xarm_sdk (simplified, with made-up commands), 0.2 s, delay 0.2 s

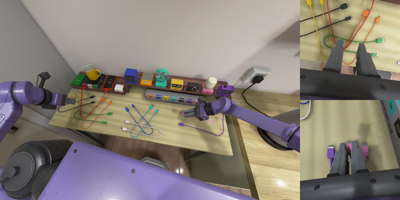R 467 -108 52, -7 71 -70, 99 10 0, 11. L 298 495 197, 44 5 -90, 12 -99 0, 28. Base. Head 16 57. Camera 117 20 680, 52 15 -84, 28 -96 0
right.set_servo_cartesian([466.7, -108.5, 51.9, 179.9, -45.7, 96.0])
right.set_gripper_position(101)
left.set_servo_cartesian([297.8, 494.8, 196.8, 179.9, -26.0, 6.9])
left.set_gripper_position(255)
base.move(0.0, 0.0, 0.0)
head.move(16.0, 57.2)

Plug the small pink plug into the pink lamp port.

right.set_servo_cartesian([475.2, -129.3, 78.7, 180.2, -46.1, 76.1])
right.set_gripper_position(5)
left.set_servo_cartesian([297.9, 494.5, 197.0, 180.0, -26.0, 6.9])
